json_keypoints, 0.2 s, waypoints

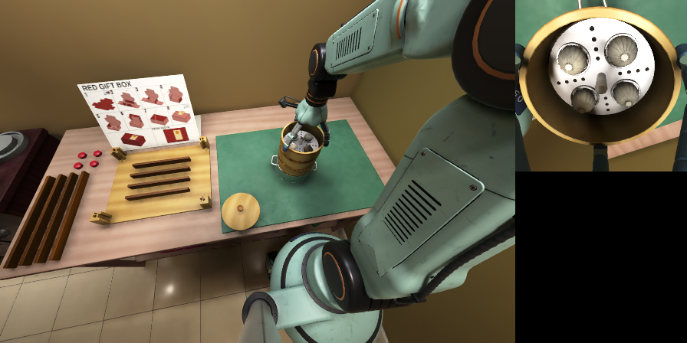R 405 -23 235, 0 1 -100, 49 -87 -1, 142, tips 0 -83 146, 71 40 147, -71 40 146. Base. Camera 33 199 705, 48 -8 -87, -16 -99 0
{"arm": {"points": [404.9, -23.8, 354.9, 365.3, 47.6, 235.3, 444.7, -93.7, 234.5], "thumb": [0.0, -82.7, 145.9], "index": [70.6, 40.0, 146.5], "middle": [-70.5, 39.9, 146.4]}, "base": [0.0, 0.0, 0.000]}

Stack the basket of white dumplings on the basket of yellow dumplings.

{"arm": {"points": [404.6, -22.6, 356.9, 364.7, 47.6, 236.7, 444.2, -93.6, 237.1], "thumb": [0.0, -86.2, 144.4], "index": [74.1, 42.0, 145.0], "middle": [-73.5, 41.8, 144.9]}, "base": [-0.1, 0.0, 0.000]}
